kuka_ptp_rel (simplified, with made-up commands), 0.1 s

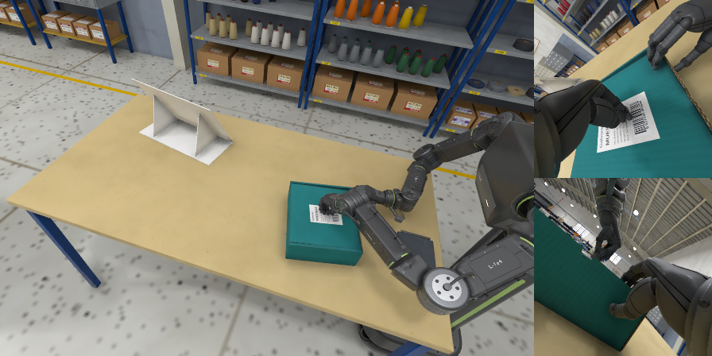R joints 26 25 -74 111 -56 -61 86, 483 22 74, 77 19 -61, 59 15 79, 36, tips 13 15 104, 18 64 105, 3 64 105, -11 64 102, -23 65 92. L joints 62 42 -68 93 79 -57 -15, 556 119 99, 1 0 -100, -52 85 0, 0, tips 11 -45 100, 17 -35 103, 3 -40 103, -10 -42 102, -23 -44 92. Torso joints 714. Base. Camera 634 799 906, 16 -68 -72, -95 -30 7

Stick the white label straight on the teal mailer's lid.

R: GRIP(34.8)
L: PTP_REL {A1 -0.37, A2 0.55, A3 -0.05, A4 1.47, A5 -0.67, A6 0.09, A7 1.08}
L: SET_thumb({thumb_x -1.2, thumb_y 8.5, thumb_z 4.5})
L: SET_index({index_x 0.9, index_y -4.6, index_z 2.4})
L: SET_middle({middle_x -0.2, middle_y -2.5, middle_z 1.5})
